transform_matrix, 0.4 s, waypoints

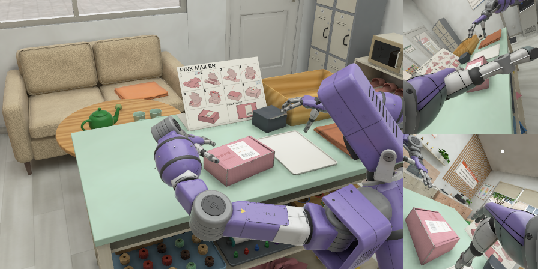R 587 -131 1016, 46 35 -82, 65 49 58, 96, tips 15 -11 124, 21 104 125, 4 104 125, -13 105 121. L 567 313 982, 7 -12 -99, -45 88 -14, 96, tips 122 -1 31, 26 -141 99, 5 -150 104, -18 -143 100. Base. Camera -353 847 1679, 75 -45 -48, -52 -85 -1
right matrix: -0.604 0.651 0.460 0.587 0.797 0.495 0.347 -0.131 -0.002 0.576 -0.818 1.016; gripper: 0.096; thumb: 0.015 -0.011 0.124; index: 0.021 0.104 0.125; middle: 0.004 0.104 0.125; ring: -0.013 0.105 0.121
left matrix: -0.888 -0.454 0.065 0.567 -0.459 0.880 -0.122 0.313 -0.002 -0.139 -0.990 0.982; gripper: 0.096; thumb: 0.122 -0.001 0.031; index: 0.026 -0.141 0.099; middle: 0.005 -0.150 0.104; ring: -0.018 -0.143 0.100
base: 0.000 0.000 0.000

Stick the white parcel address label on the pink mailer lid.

right matrix: -0.605 0.650 0.459 0.588 0.796 0.496 0.347 -0.134 -0.002 0.576 -0.818 1.017; thumb: 0.015 -0.011 0.123; index: 0.021 0.103 0.125; ring: -0.013 0.104 0.121
left matrix: -0.889 -0.454 0.065 0.567 -0.459 0.880 -0.121 0.313 -0.002 -0.138 -0.990 0.982; middle: 0.005 -0.150 0.105; ring: -0.018 -0.142 0.100
